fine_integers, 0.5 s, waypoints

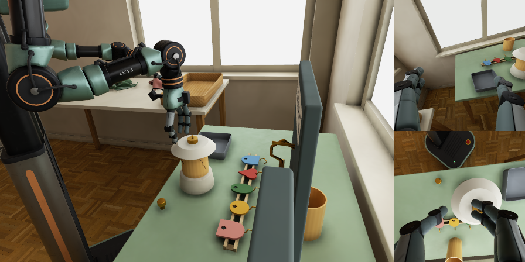R 311 -244 226, 0 0 -100, 76 65 0, 44, tips 0 -31 146, 12 30 147, -12 30 147. L 460 202 324, 69 -65 -32, -73 -62 -29, 126, tips 0 75 145, 12 -74 147, -12 -74 147. Base. Camera 56 -900 578, 39 81 -45, 88 -47 -8
31063,-24435,22592,13095,28525,28,4362,0,-3074,14557,1152,3002,14675,-1151,2995,14664,46013,20176,32391,20350,-12051,16488,12610,0,7516,14544,1151,-7409,14653,-1151,-7409,14653,0,0,0

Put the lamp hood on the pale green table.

35893,-23033,23098,15997,27063,-23,4396,0,-3096,14507,1151,3032,14619,-1151,3005,14657,46087,20203,32355,20340,-12057,16498,12610,0,7516,14544,1151,-7410,14652,-1152,-7410,14652,5,-11,0
